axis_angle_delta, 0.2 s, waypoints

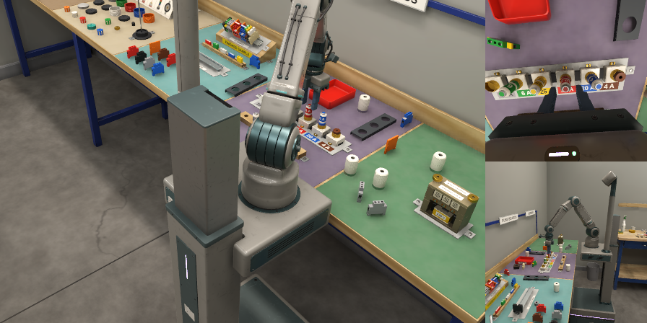R 473 252 94, 1 0 -100, 0 -100 0, 38. Base. Camera -638 -688 968, 52 59 -62, 77 -64 3

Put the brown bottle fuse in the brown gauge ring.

position: -3.7 -1.1 2.4
base: 0.0 0.0 0.0
